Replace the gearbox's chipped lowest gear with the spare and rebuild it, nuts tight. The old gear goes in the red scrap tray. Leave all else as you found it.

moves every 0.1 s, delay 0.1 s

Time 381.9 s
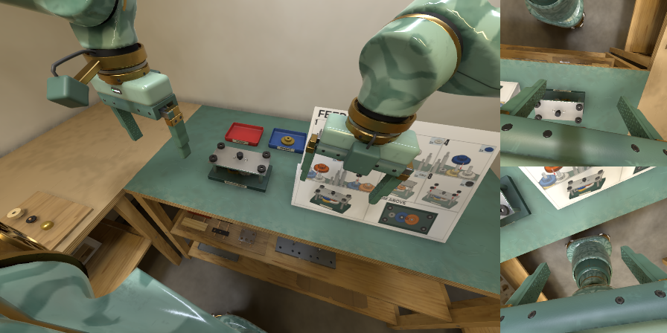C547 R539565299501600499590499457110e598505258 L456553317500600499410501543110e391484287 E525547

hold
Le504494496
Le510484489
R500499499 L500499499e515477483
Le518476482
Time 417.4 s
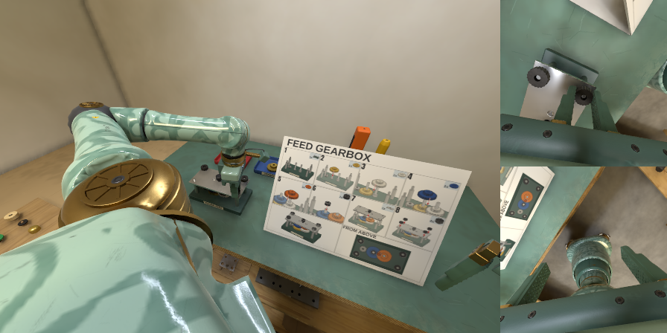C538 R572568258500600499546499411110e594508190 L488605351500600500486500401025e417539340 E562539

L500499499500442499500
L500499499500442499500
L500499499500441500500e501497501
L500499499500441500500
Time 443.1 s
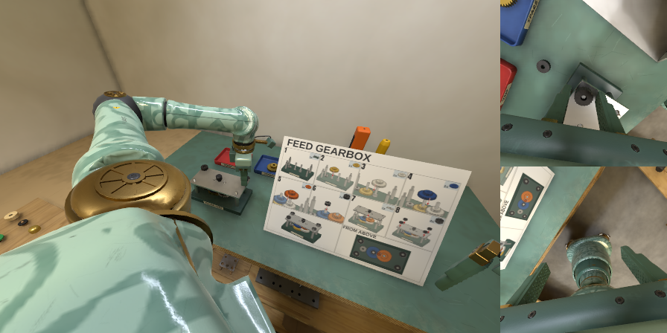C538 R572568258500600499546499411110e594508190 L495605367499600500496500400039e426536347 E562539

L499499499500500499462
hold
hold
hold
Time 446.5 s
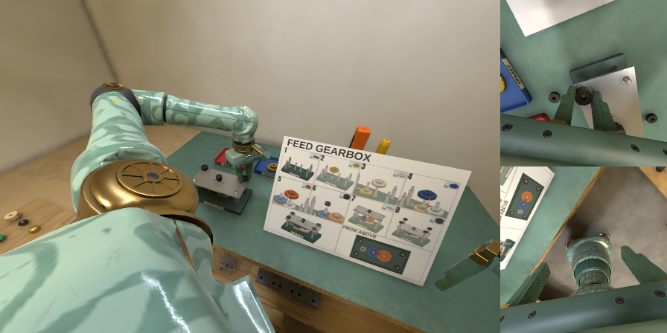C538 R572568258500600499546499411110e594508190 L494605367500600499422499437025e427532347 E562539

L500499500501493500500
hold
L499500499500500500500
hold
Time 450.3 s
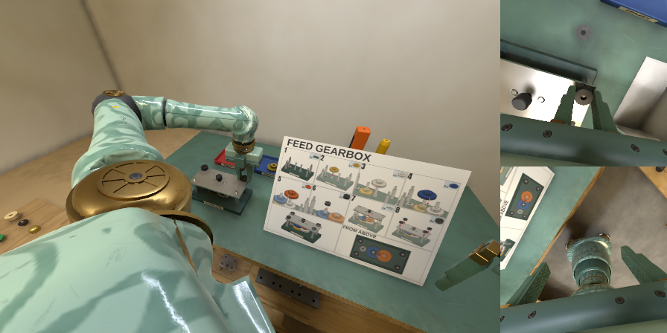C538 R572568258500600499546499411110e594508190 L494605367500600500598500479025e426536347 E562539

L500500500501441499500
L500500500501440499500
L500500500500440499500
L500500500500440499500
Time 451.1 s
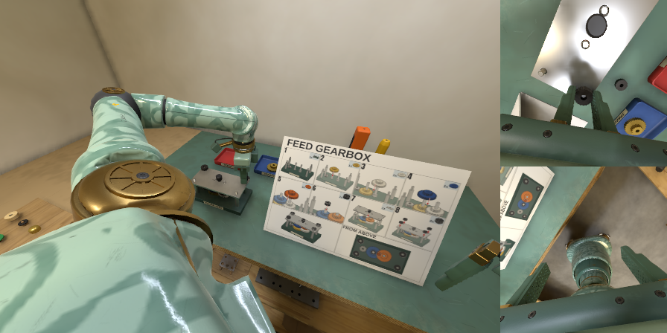C538 R572568258500600499546499411110e594508190 L494605367500600500487500599025e427534347 E562539

L500500500501441499500
L500499500501440499500
L500499500500440500500
L500499500500440500500e499501500
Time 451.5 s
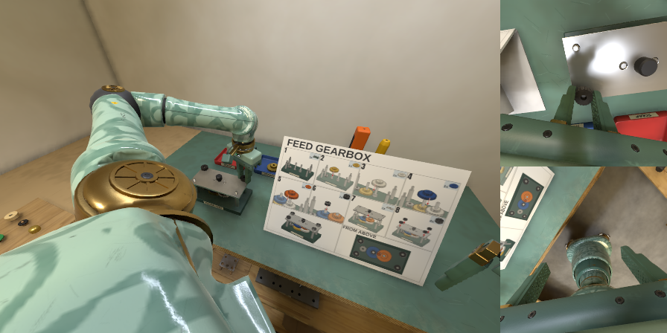C538 R572568258500600499546499411110e594508190 L494605367500600500421500561025e426533347 E562539

L500500500501440500500
L500500500501440499500
L500500500501441499500
L500500500500444499500
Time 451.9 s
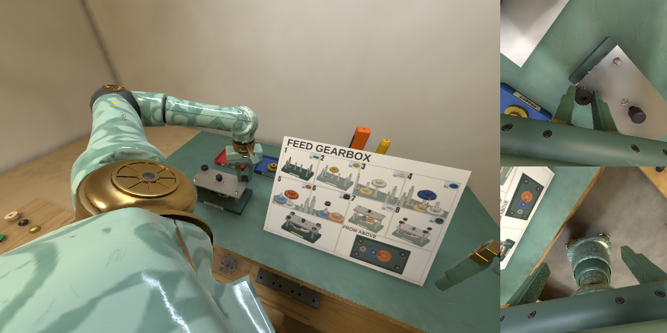C538 R572568258500600499546499411110e594508190 L494605367500600500403500476025e427533347 E562539

L500500500500458499500
L500499500500476499510
L500500500500489500500
hold
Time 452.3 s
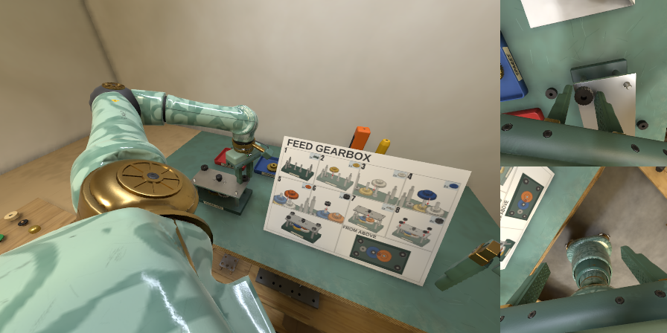C538 R572568258500600499546499411110e594508190 L494605367500600500429499429035e427532347 E562539

hold
hold
L499499500
hold
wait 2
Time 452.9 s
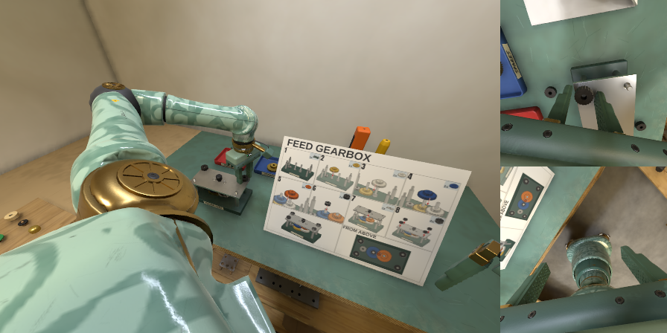C538 R572568258500600499546499411110e594508190 L494605367500600500429499429035e427532347 E562539

L500499499500525500500e500504500
L500499499500550500500
L500500500500559500500
L500500500500559500500
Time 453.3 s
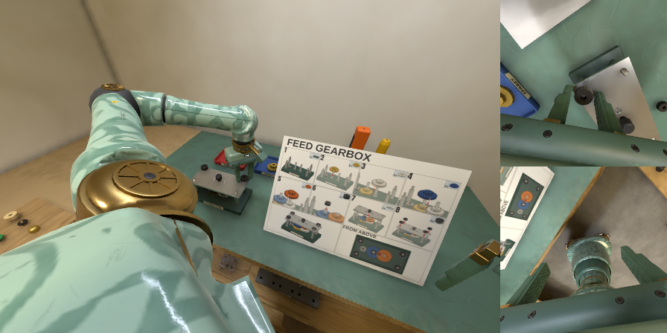C538 R572567258500600499546499411110e594508190 L494604367500600500402500480035e427532347 E562539

L500500500500560500500
L500499500500560500500
L499499499500560501500e499504500
L499500499500560501500
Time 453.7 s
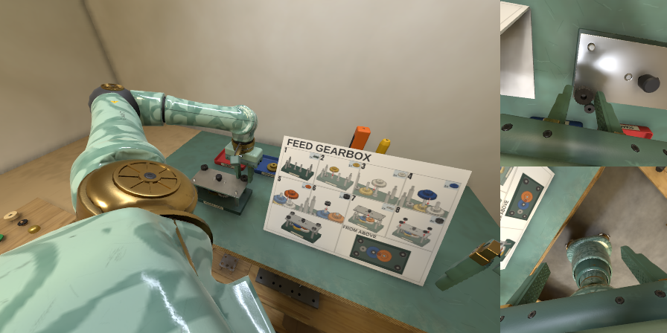C538 R572567258500600499546499411110e594508190 L494604367500600500417500556035e426532347 E562539

L500500500500559500500
L500500500500559501500
L500499500500560501500
L500499499500560500500e500504500
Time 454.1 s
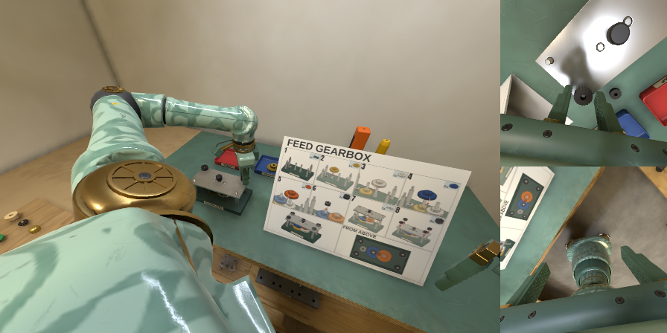C538 R572568258500600499546499411110e594508190 L495605367500600500503500600035e427534347 E562539

L499499500500560500500
L499500500500560500500
L500500499500559501500
L500499499500559501500
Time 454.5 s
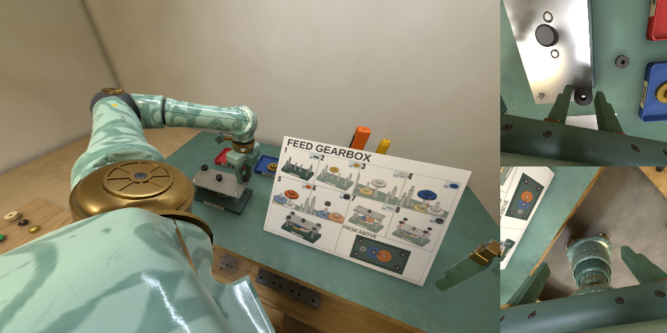C538 R572568258500600499546499411110e594508190 L494605367500600500573500568035e426534347 E562539

L500499500500559500500
L499500500500560500500e500504500
L499500500500560500500
L500499500500557500500
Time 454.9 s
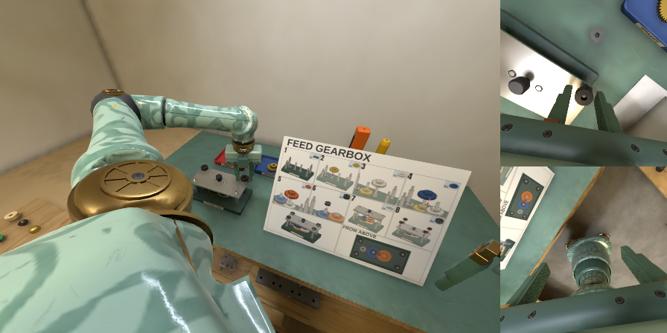C538 R572568258500600499546499411110e594508190 L494605367500600500599500485035e426535347 E562539

L500500499500541500500
L500500499500524500465
L500500500500511500500
L500499500
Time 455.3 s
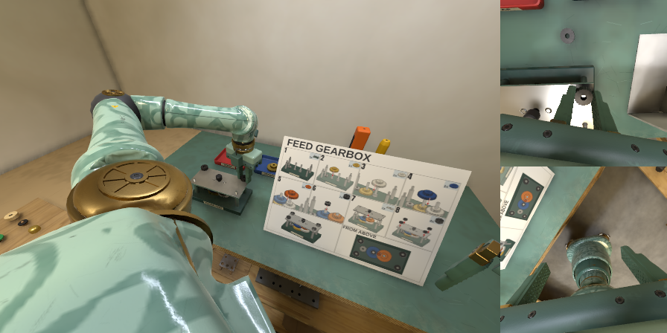C538 R572568258500600499546499411110e594508190 L494605367500600500577500437025e426535347 E562539

hold
L500499500500495500500
L500499500500475500500
L500499500500453500500
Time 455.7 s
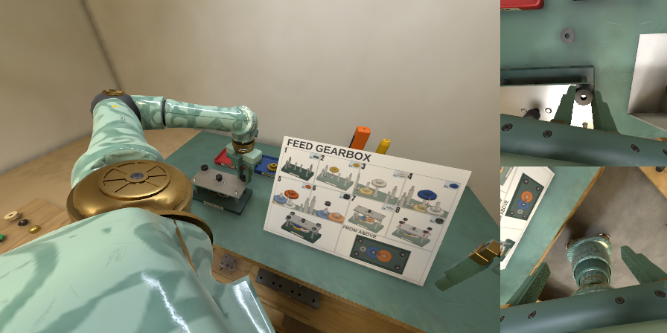C538 R572568258500600499546499411110e594508190 L494605367500600500586500449025e426535347 E562539

L500499500500442500500e499500500
L500499500500440500500
L500499500500440500500
L500499500501440499500
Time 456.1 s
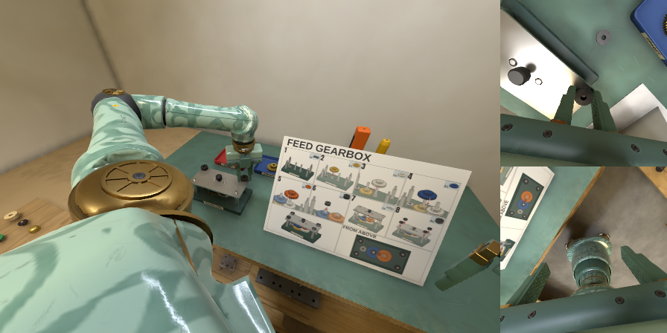C538 R572568258500600499546499411110e594508190 L494605367500600500597500523025e426535347 E562539

L500499500501440499500e500501500
L500499500500441499500
L500499500500441499500
L500499500501440499500
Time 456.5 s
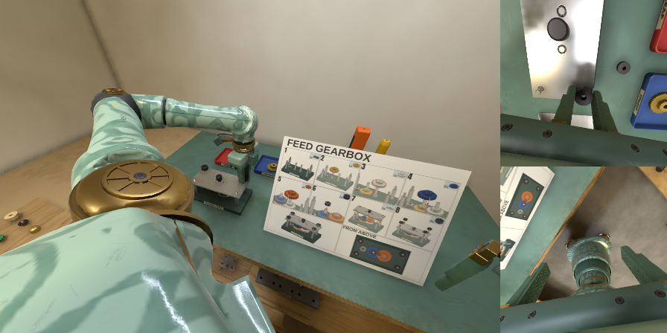C538 R572568258500600499546499411110e594508190 L495605367500600500543500590025e426535347 E562539

L500499500501440500500
L500499500500440500500
L500499500501440499500e498500499
L500499500501440499500
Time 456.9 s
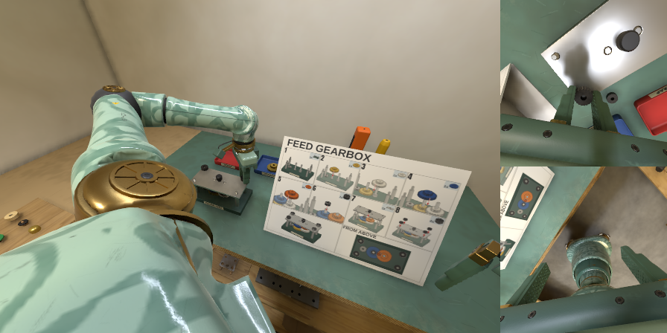C538 R572568258500600499546499411110e594508190 L494605367500600500455500589025e427533347 E562539

L500499500500440499500
L500499500500441500500
L500499500500441500500
L500499500501440499500e500502500
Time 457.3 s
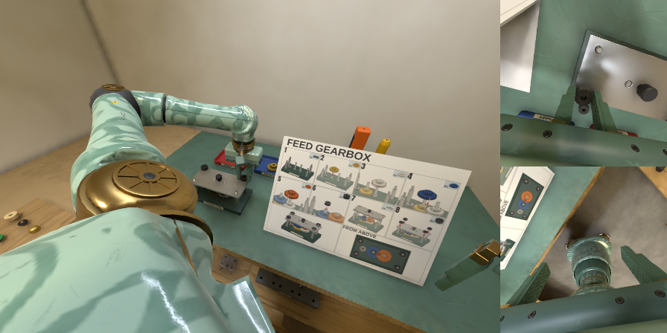C538 R572568258500600499546499411110e594508190 L494604367500600500402500521025e427533347 E562539

L500499500501440499500
L500499500500443499500
L500499500500459500500
L500499500500476500510
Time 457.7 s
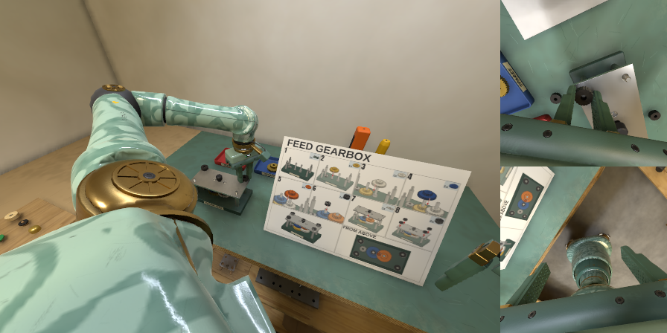C538 R572568258500600499546499411110e594508190 L495605367500600500420500440025e427533347 E562539

L500499500501489500500
hold
L499500499500500500500
hold
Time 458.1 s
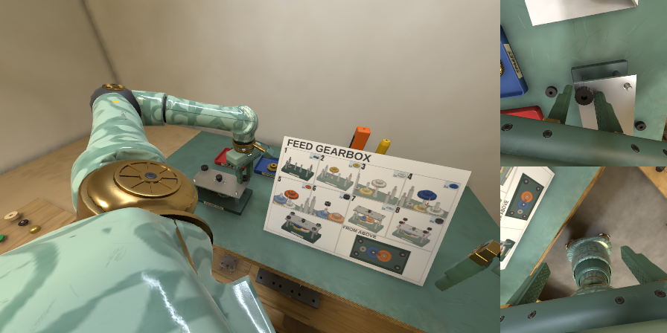C538 R572568258500600499546499411110e594508190 L495605367500600500429500429035e427532347 E562539

hold
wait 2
L500499500500524500500
L500499500500547500500
L500500500500555500500
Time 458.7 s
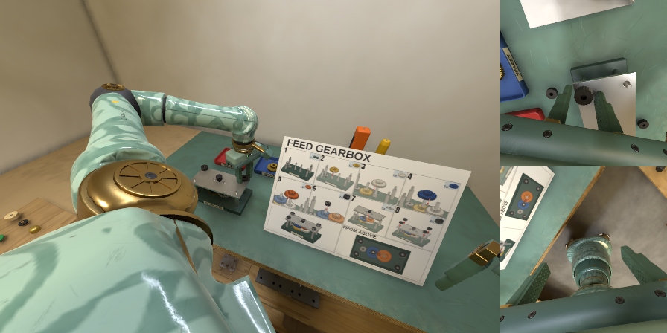C538 R572568258500600499546499411110e594508190 L494605367500600500420500440035e427532347 E562539

L500500500500556500500e500504500
L499500500500556501500
L500499499500556501500
L500499499499556500500
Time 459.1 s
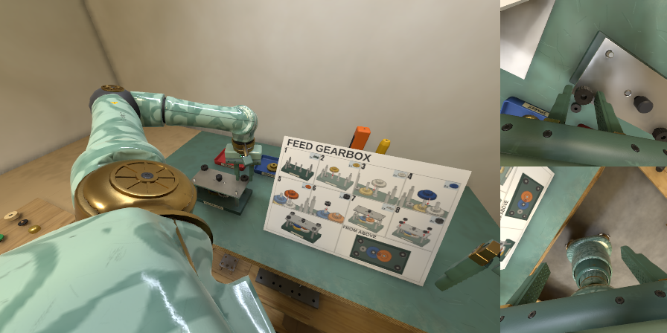C538 R572568258500600499546499411110e594508190 L494605367500600500402500519035e426533347 E562539

L500499500499556500500
L500500500500556500500
L500500500500556500500e499504500
L499499499500556501500
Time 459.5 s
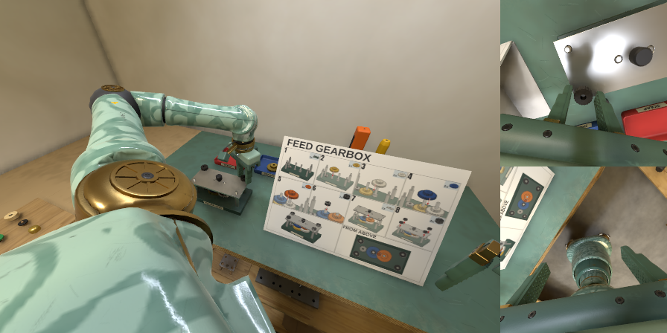C538 R572568258500600499546499411110e594508190 L494605367500600500458500591035e426534347 E562539

L500499499500556501500
L500500500500556500500
L500500500500556500500
L499499500500556500500
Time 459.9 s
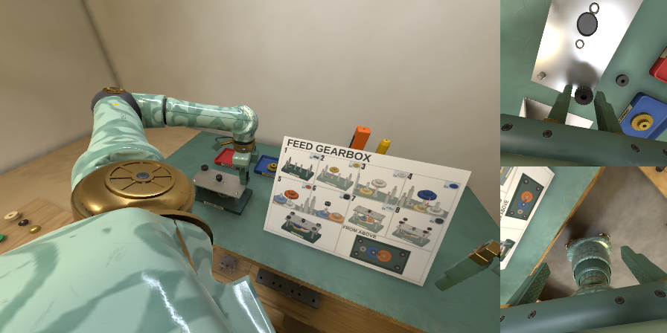C538 R572568258500600499546499411110e594508190 L495605367500600500540500592035e426534347 E562539

L499499500500556500500e500504500
L499500500500556500500
L500500499500556500500
L500500499500556500500
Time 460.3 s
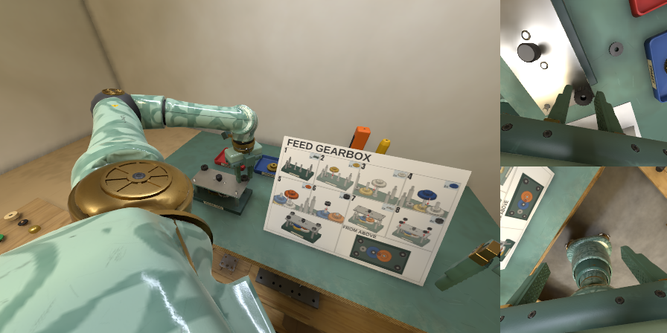C538 R572568258500600499546499411110e594508190 L494604367500600500591500540035e426535347 E562539

L500499500500556500500
L500499500500556500500
L500500499500556500500e499504500
L500500499500556500500
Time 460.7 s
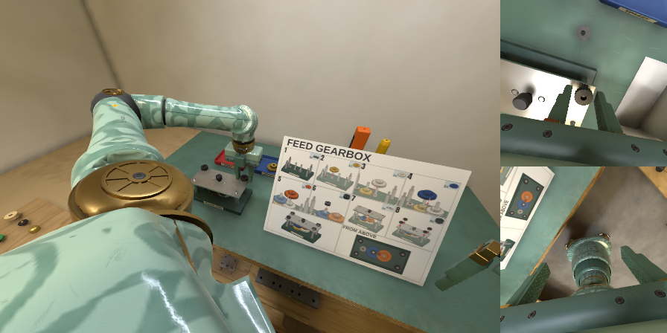C538 R572568258500600499546499411110e594508190 L494604367500600500591500458035e426535347 E562539

L499499500500556500500
L499499500500556500500
L500499500500553500500
L500500500500537500500
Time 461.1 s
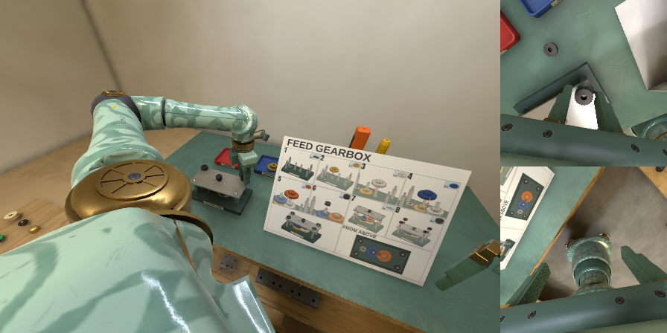C538 R572568258500600499546499411110e594508190 L494604367500600500529500404035e426536347 E562539

L500500500500518500465
L499500499500506500500
L499499500
hold
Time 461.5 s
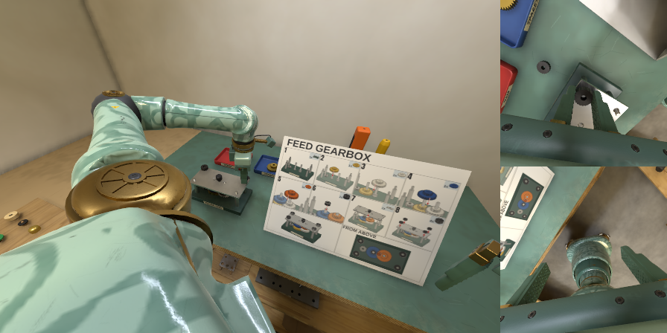C538 R572568258500600499546499411110e594508190 L494605367500600500494500400026e426536347 E562539

L499499500501500500500
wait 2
L499499500500476500500e499503500
L499499500500453500500
L499499500501444500500
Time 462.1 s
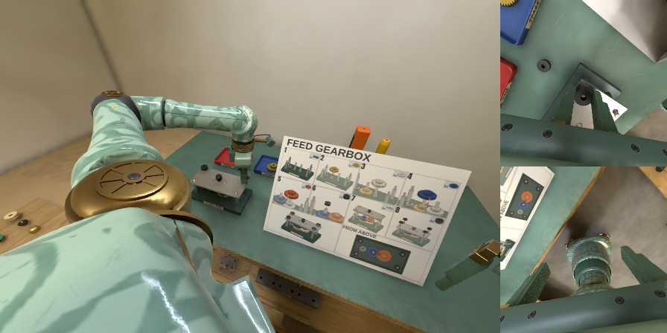C538 R572568258500600499546499411110e594508190 L494605367500600500507500400025e426536347 E562539

L499499500501443500500
L499499500500442500500
L499499500500443500500
L499498500501443500500e500500500
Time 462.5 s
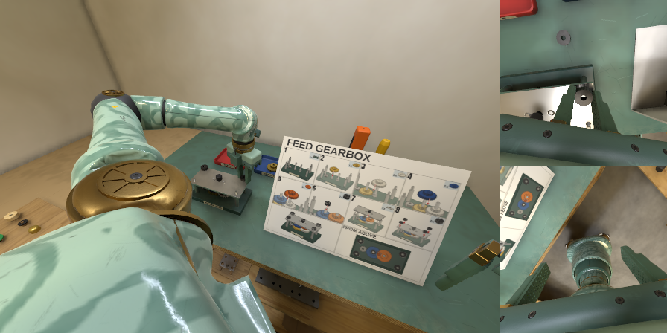C538 R572568258500600499546499411110e594508190 L494604367500600500580500439025e426535347 E562539

L500498500501443500500
L500498500500443500500
L500498500500443500500
L500498500501443500500e499500500
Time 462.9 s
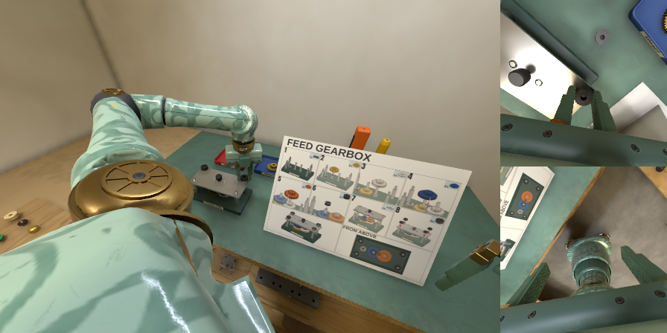C538 R572567258500600499546499411110e594508190 L494604367500600500598500520025e426535347 E562539

L500498500501443500500
L500498500501443499500
L500498500501444499500
L500498500500443500500
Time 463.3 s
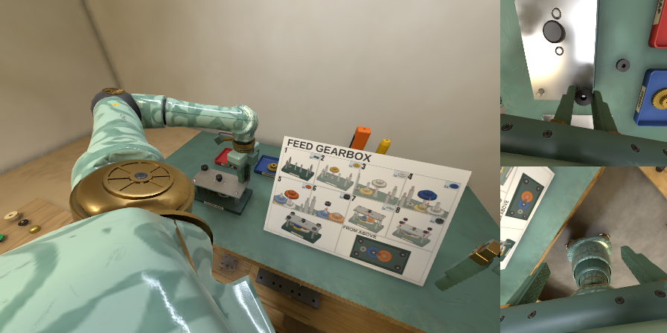C538 R572568258500600499546499411110e594508190 L494604367500600500539500592026e426534347 E562539

L500498500500443499500e500502500
L500498500501443499500
L500497500501443500500
L500497500501443500500
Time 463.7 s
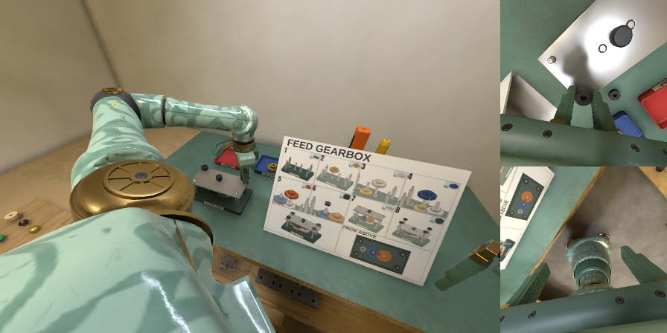C538 R572568258500600499546499411110e594508190 L494604367500600500466500594025e426534347 E562539

L500497500501444500500
L500497500501444500500
L500497500501443499500
L500497500501443499500e498501499
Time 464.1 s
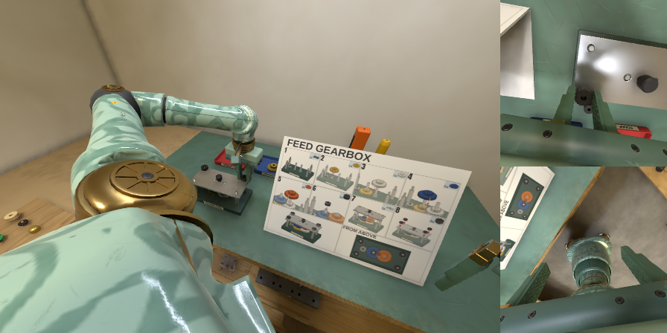C538 R572568258500600499546499411110e594508190 L494604367500600500403500526025e427532347 E562539

L500499500500443500500
L500500500500443500500
L499500500500447500500
L499499500501467500500
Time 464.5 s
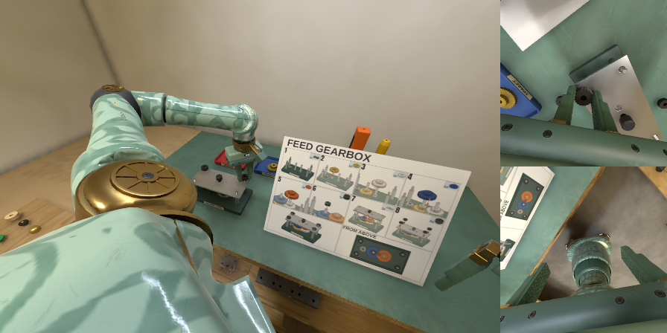C538 R572568258500600499546499411110e594508190 L495604367500600500412500453025e427533347 E562539

hold
L500499500
L500499500500500499500
hold
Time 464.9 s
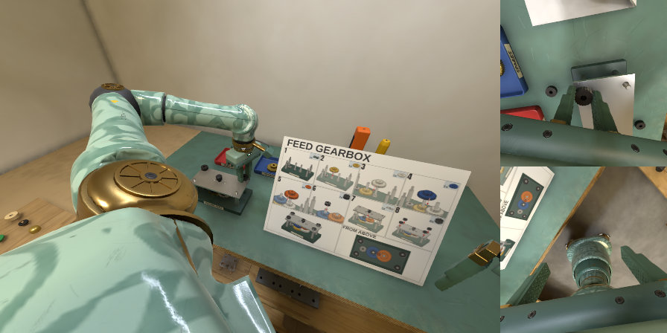C538 R572568258500600499546499411110e594508190 L494604367499600500429500430025e427532347 E562539

L499499500500500500500
hold
L500500500
L500498500
L500491500
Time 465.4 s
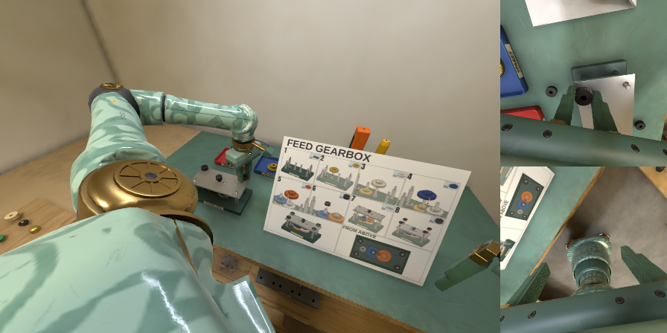C538 R572568258500600499546499411110e594508190 L495604367500600500429500429025e427532347 E562539

L500485501500503500500
L504487504500521500500
L509493509500540500500
L512503512500548501500
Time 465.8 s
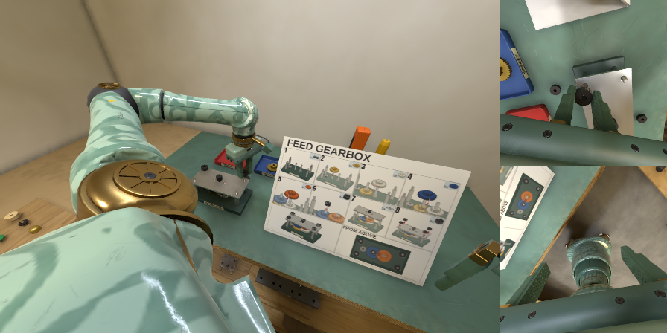C538 R572568258500600499546499411110e594508190 L495599368500600500420500439025e427532347 E562539

L513510513500549501500
L513514513500550500500
L512516512500550500500
L511517512500551500500
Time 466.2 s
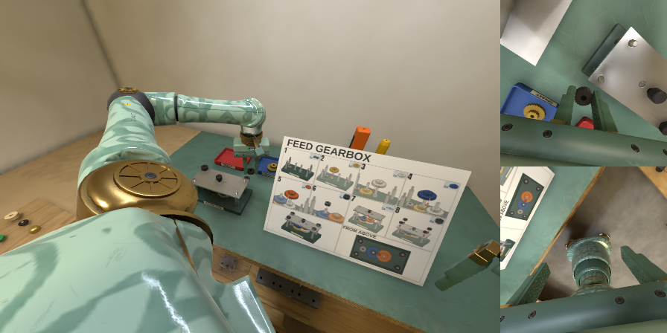C538 R572568258500600499546499411110e594508190 L502604374500600499402500518025e435537352 E562539

L511517511500551500500
L510517511501550500500
L509517510501550500500
L509518510500551500500
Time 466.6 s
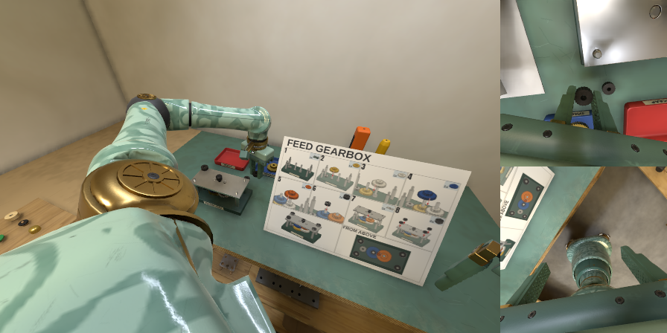C538 R572568258500600499546499411110e594508190 L506611378500600500434500575025e440540354 E562539

L509519509500551500500
L507520507501550500500
L505520505501546500500e510506503
L502515502500529500500
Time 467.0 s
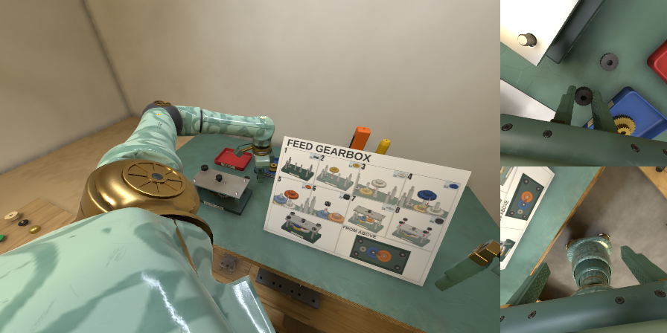C538 R572568258500600499546499411110e594508190 L510620382500600500504500600025e445544355 E562539

L501510500500511500500
L499507499
L499505500
hold
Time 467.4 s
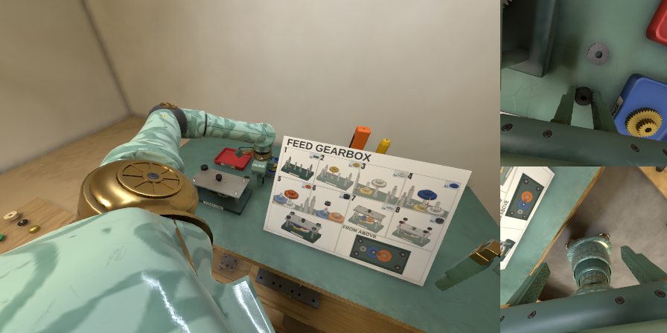C538 R572567258500600499546499411110e594508190 L510625383500600500530500595025e447545356 E562539

hold
hold
L500500500500500500513
hold
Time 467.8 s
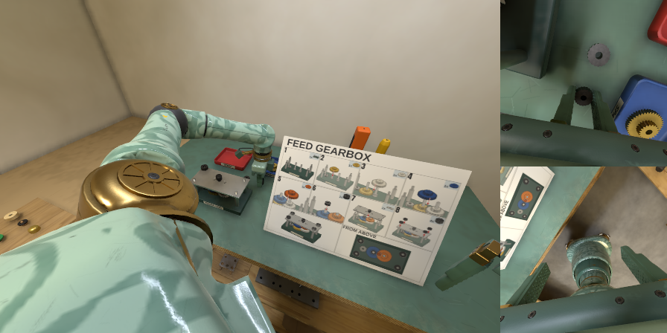C538 R572568258500600499546499411110e594508190 L510625383500600500529500596026e448546356 E562539

hold
hold
L500494499
L500484499
L494476500500510500500
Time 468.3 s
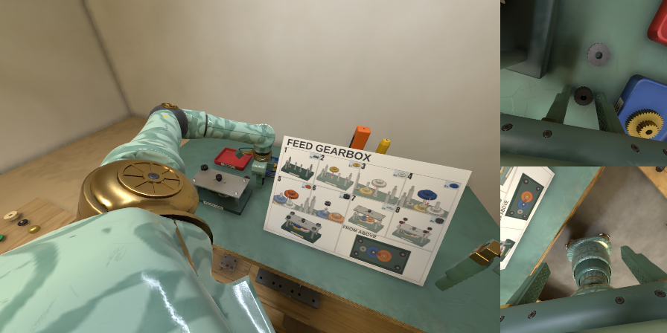C538 R572568258500600499546499411110e594508190 L510625383500600500530500596038e447546356 E562539

L483471499500529500500
L471472499500544500500
L462476499500551500500
L456481499499554501500
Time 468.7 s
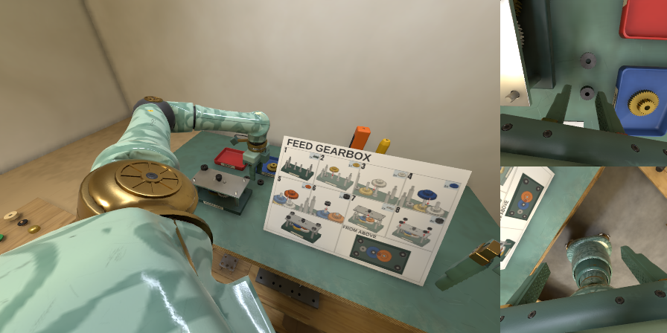C538 R572568258500600499546499411110e594508190 L504613383500600500563499578038e439540354 E562539

L454483499499555501500
L453485498499556501500e466482478
L452486498500556501500e467487476
L452487499500556500500e468490474
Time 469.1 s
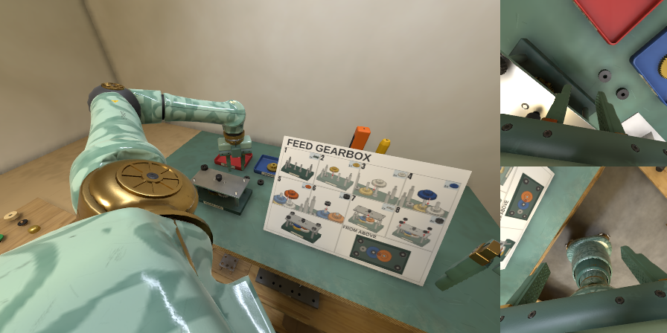C538 R572568258500600499546499411110e594508190 L484606383500600500600500506038e425531346 E562539

L452488499499555500500e472492474
L456489499499552501500e476497476
L461490499500546501500e479501478
L472493499500533501500e486503485
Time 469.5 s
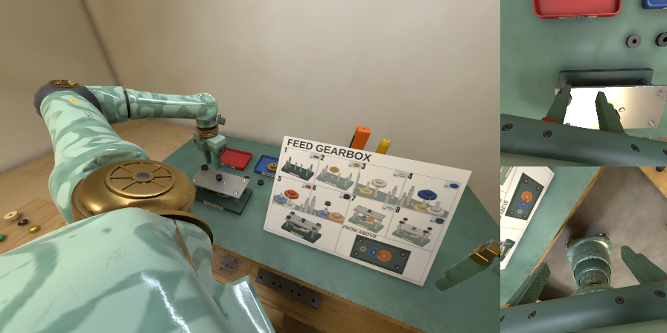C538 R572568258500600499546499411110e594508190 L464601383500600500573500432038e412528335 E562539

L487497499499515500500e494501493
hold
L500500500500500501500
L500499500
